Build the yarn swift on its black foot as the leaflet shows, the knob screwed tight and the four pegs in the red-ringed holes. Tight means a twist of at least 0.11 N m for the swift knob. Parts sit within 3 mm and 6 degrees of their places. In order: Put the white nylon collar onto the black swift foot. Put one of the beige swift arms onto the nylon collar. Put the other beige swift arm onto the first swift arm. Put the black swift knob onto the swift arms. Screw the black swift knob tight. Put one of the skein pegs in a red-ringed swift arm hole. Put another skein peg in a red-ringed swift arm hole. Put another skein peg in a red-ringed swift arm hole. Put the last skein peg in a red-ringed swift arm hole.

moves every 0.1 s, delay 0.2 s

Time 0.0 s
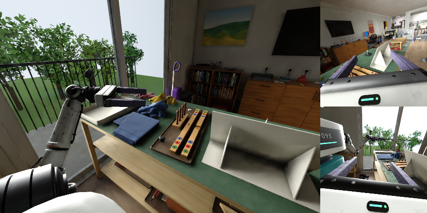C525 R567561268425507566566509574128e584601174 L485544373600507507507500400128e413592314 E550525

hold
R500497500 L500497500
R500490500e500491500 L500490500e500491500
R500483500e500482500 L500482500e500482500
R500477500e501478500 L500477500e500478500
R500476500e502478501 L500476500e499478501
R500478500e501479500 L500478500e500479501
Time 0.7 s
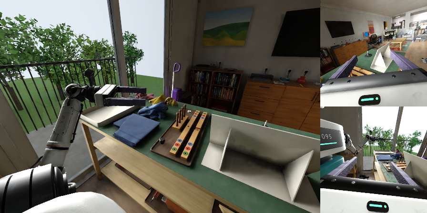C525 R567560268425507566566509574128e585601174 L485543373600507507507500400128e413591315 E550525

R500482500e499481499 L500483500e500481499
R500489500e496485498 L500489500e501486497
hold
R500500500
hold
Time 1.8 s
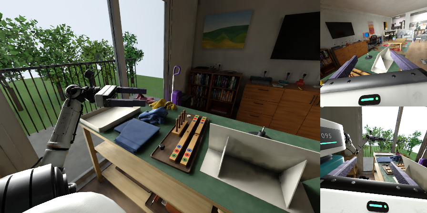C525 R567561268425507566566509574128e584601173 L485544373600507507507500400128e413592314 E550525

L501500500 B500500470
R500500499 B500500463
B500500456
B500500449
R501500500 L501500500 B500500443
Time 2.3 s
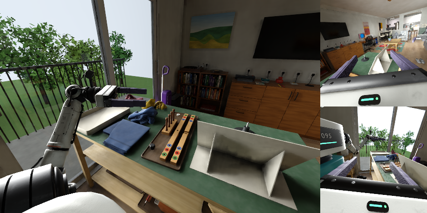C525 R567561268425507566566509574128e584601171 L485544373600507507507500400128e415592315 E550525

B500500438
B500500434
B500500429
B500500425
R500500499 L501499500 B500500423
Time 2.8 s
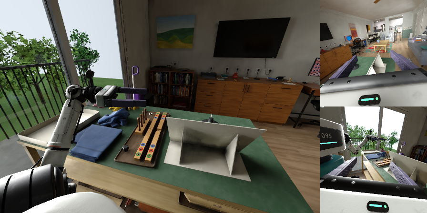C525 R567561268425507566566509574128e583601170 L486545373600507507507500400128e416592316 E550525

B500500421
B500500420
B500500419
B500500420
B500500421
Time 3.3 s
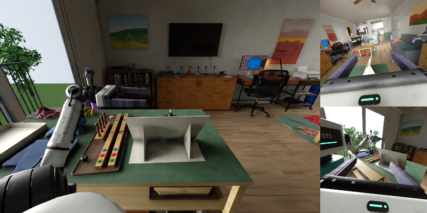C525 R567561268425507566567509574128e583601170 L486544373600507507507500400128e416591317 E550525

B500500423
B500500425
B500500428
B500500433
L499500500 B500500438
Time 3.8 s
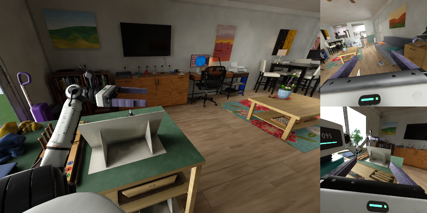C525 R567561268425507566567509574128e583601170 L486544373600507507507500400128e416591316 E550525

B500500443
B500500448
R499500501 B500500455
L499500500 B500500462
B500500469
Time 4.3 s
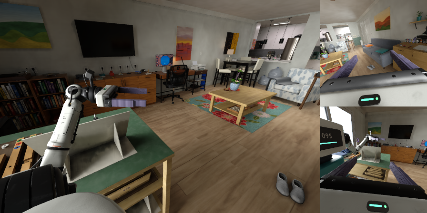C525 R567561268425507566567509574128e584601172 L486544373600507507507500400128e414591315 E550525

B500500477
L499500500 B500500485
L498500500 B500500492
hold
R500500501
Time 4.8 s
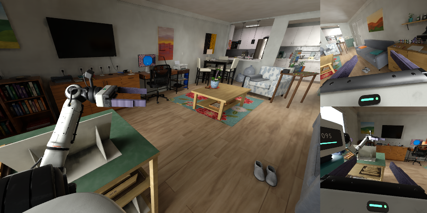C525 R567561268425507566566509574128e584601173 L485544373600507507507500400128e413592314 E550525

hold
R500500500
hold
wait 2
E490507
E465524
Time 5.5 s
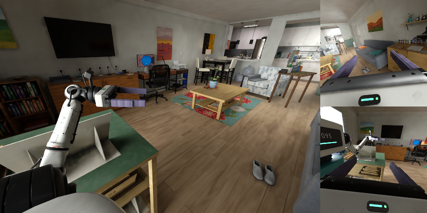C525 R567561268425507566566509574128e584601174 L485544373600507507507500400128e413592314 E550525

E433545
E410561
E407563
E425551
hold
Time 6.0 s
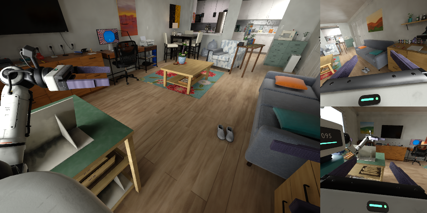C538 R550556290407507537538509592128e597596207 L437539362591507540540500408128e389586282 E531538

hold
hold
hold
hold
hold
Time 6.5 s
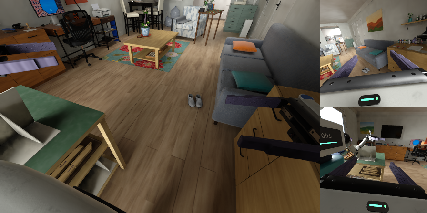C544 R539554299403507522523509597128e600594224 L418537352584507553553500416128e382584266 E522544

hold
B502500501
B508500502
B519500505
B530500508
B540500511
B548501513
B555501515
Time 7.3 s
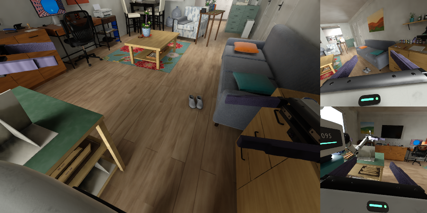C544 R539554299403507523523509597128e601594227 L417537352584507553554500416128e383584268 E522544

B560501516
B563501517
B564501517
B563501517
B561501517
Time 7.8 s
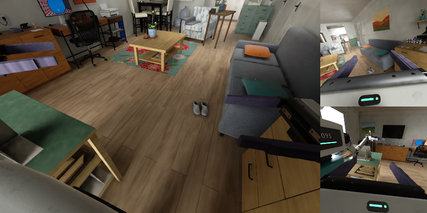C544 R539554299403507522523509597128e601594228 L417537352584507553554500416128e383584268 E522544

B556501516
B549501513
B541500511
B532500509
B521500506
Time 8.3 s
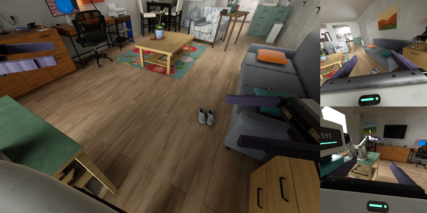C544 R539554298403507522523509597128e600594226 L418537352584507553553500416128e382584267 E522544

B510500503
B504500502
B505500503
B510500507
B517500511
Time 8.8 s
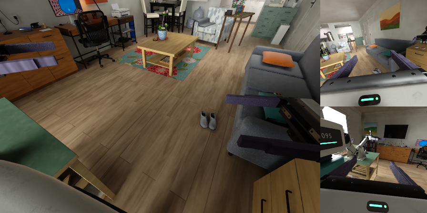C544 R539554299403507522523509597128e600594225 L418537352584507553553500415128e382584266 E522544

B523500515
B528501518
B533501522
B538501525
R500500501 B542501528
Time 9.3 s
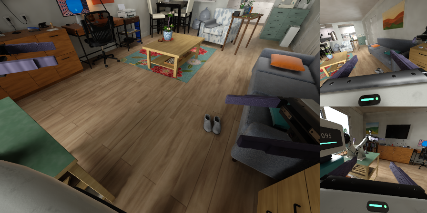C544 R539554299403507522523509597128e600594227 L417537352584507553554500416128e382584267 E522544

L500500500 B546501530
L499500500 B550501533
B554502536
B557502539
B560502541
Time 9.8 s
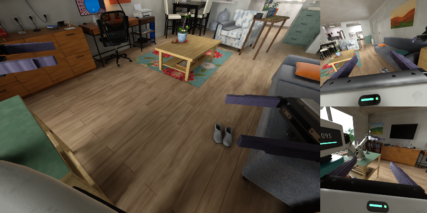C544 R539554299403507522523509597128e601594229 L417537352584507554554500416128e382584267 E522544

B563503542
B566503544
B568503546
B569503547
R499500500 B570503547
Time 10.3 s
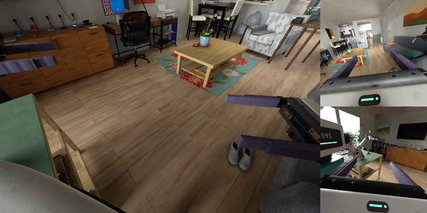C544 R539554299403507522523509597128e601594230 L417537352584507553554500416128e382584267 E522544

L499501500 B571503547
B572503548
B572503548
L500500500 B571503548
R500500500 B570503548
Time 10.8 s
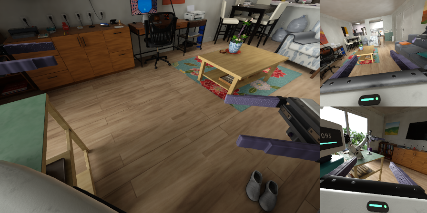C544 R539554299403507522523509597128e601594230 L417537352584507553554500416128e382584267 E522544

B569503547
B568503545
B566503544
B563503542
B560502540
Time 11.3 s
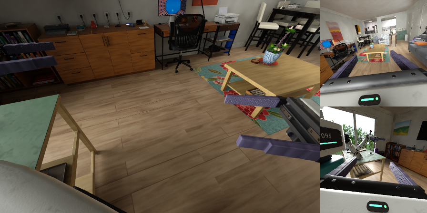C544 R539554299403507522523509597128e601594229 L417537352584507553554500416128e382584267 E522544

B557502538
B554502536
B550501534
L500500500 B545501531
B541501527
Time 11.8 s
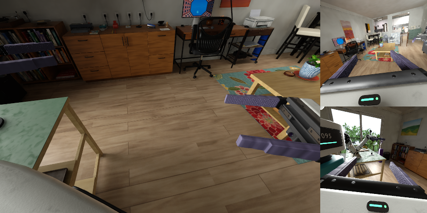C544 R539554299403507522523509597128e600594228 L417537352584507553554500416128e382584266 E522544

B537501524
B532501521
B526500518
R500500499 L500499500 B521500515
R501500499 B516500511
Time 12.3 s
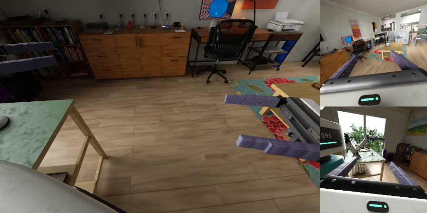C544 R539554299403507522523509597128e600594226 L417537352584507553554500416128e382584266 E522544

L500500500 B511500507
B505500504
B503500502
B505500502
B510500504
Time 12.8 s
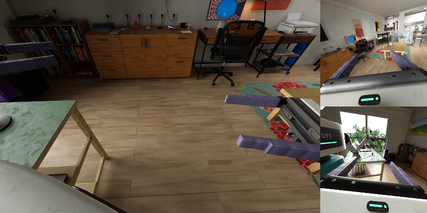C544 R539554299403507522523509597128e600594224 L417537352584507553553500415128e382584266 E522544

B515500507
B520500510
B524500512
B529500514
B533501516
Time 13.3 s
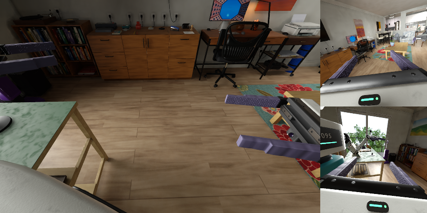C544 R540554299403507523523509597128e600594226 L417537352584507553554500416128e382584267 E522544

B537501519
B541501521
L500500500 B545501522
B549501524
B553501526
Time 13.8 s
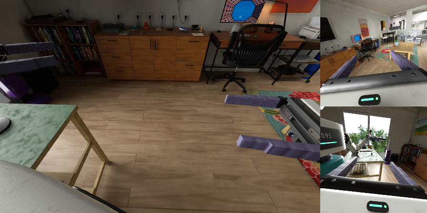C544 R540554299403507522523509597128e601594227 L417537352584507553554500416128e382584267 E522544

B556501528
B558502529
R499500500 B561502530
B564502532
B566502533
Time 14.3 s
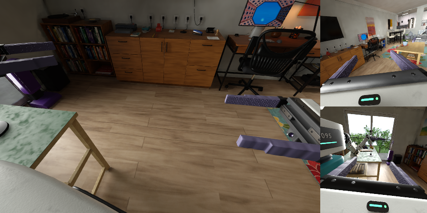C544 R539554299403507522523509597128e601594229 L417537352584507553554500416128e382584268 E522544

B568502534
B569502534
B571502535
B572502536
B572503536
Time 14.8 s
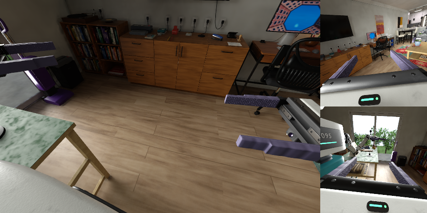C544 R539554299403507522523509597128e601594229 L417537352584507553554500416128e383584268 E522544

B572503536
B573502536
B573502536
L500500500 B572502535
B570503535
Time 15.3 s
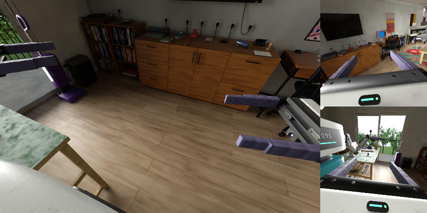C544 R539554299403507522523509597128e601594229 L417537352584507553554500416128e383584268 E522544

B569503535
B568502534
B566501533
B564502532
B561502530
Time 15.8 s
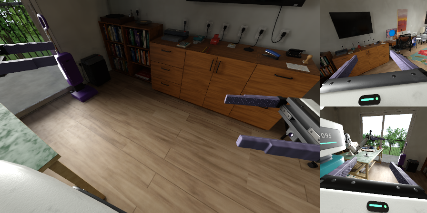C544 R539554299403507522523509597128e601594229 L417537352584507553554500416128e383584268 E522544

B559502529
B556501528
B552501526
B548501524
B545501522
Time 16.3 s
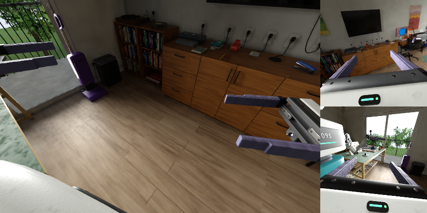C544 R539554299403507522523509597128e600594227 L417537352584507553554500416128e382584267 E522544

L500500500 B542501520
B538501519
L501500500 B533500517
B528500514
R501500499 B524500512
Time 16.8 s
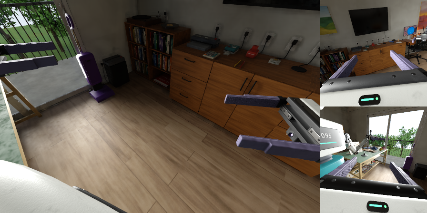C544 R539554299403507522523509597128e600594226 L417537352584507553554500416128e382584266 E522544

B520500510
B515500507
B510500505
hold
B502500503
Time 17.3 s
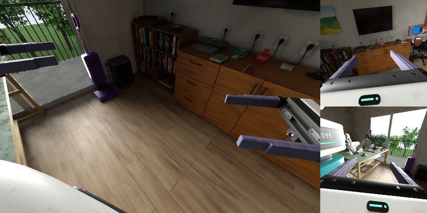C544 R539554298403507522523509597128e600594224 L418537352584507553553500416128e382584266 E522544

B505500510
B512500522
R500500502 L499501501 B518501534
B523501544
B527501553
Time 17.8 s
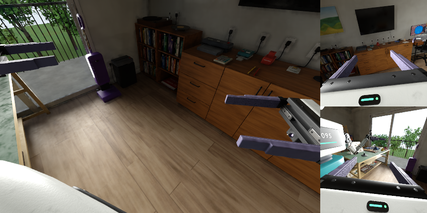C544 R540554299403507523523509597128e600594227 L418537352584507553554500416128e381584265 E522544

R499500500 B531502560
L499500500 B534502567
B536502572
B538503575
B539503575
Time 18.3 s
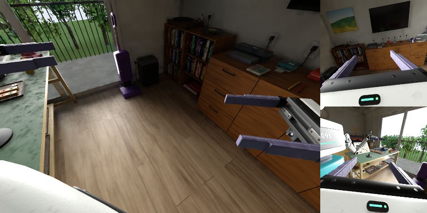C544 R539554299403507522523509597128e600594229 L417537352584507554554500416128e381584264 E522544

B538503575
B537502573
B535502569
R500500500500500500500 B532502563
B528502556
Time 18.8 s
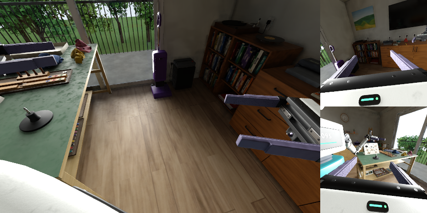C544 R539554299403507522523509597128e600594229 L417537352584507553554500416128e381584265 E522544

L500500500 B524501548
L501500500 B519501538
B514500527
B508500516
R501500499 L501500500
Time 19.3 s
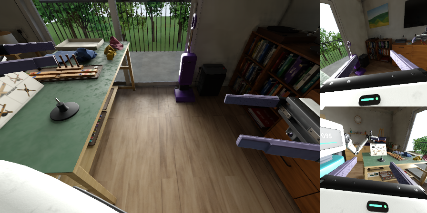C544 R539554299403507522522509597128e600594225 L417537352584507553554500416128e382584265 E522544

hold
hold
hold
L500500500
hold
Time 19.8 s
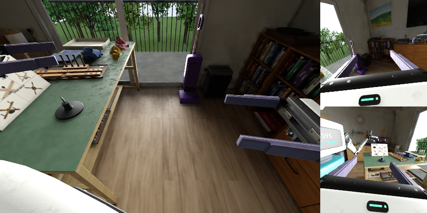C544 R539554299403507522523509597128e600594224 L417537352584507553553500416128e382584266 E522544

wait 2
B503500501
B511500505
B521500510
B531500514
B540501518
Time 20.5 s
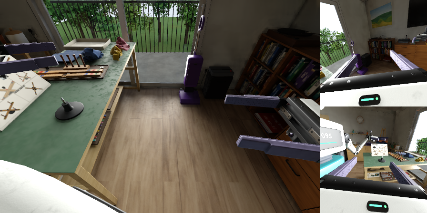C544 R539554299403507522523509597128e600594224 L417537352584507553554500416128e382584266 E522544

B548501521
B555501524
B560501526
L500500500 B563502528
L499500500 B565502530
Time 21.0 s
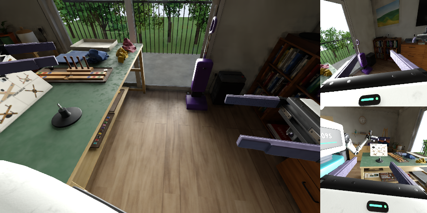C544 R539554299403507522523509597128e600594224 L417537352584507553554500416128e382584266 E522544

B565502530
B564502529
B562502528
B559501526
B554501524
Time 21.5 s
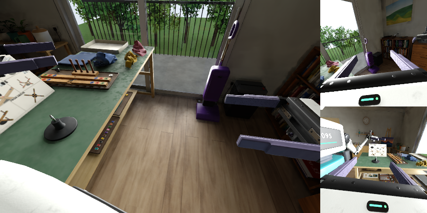C544 R539554299403507522523509597128e600594224 L417537352584507553554500416128e382584266 E522544

B547501521
B538501518
L500500499 B529501514
B520500509
B511500504
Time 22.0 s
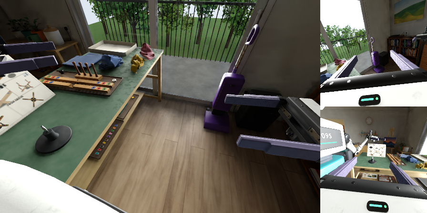C544 R539554299403507522523509597128e600594224 L417537352584507553553500415128e382584265 E522544

B506500503
B510500506
B520500512
L501501503 B532500519
B543501524
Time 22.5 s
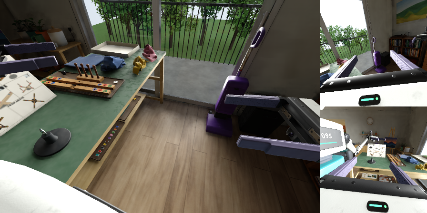C544 R539553299403507522523509597128e600594224 L417537352584507553554501416128e382585266 E522544

L500500501 B551501529
B557502533
B561502536
R499500501 L499501500 B563502537
B564502537
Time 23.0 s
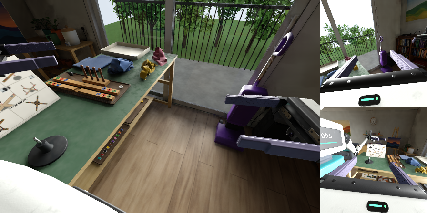C544 R539554299403507522523509597128e600594224 L417537352584507554554500416128e382584266 E522544

B563502537
B560502535
L500500500 B555502532
B549502529
B540501524
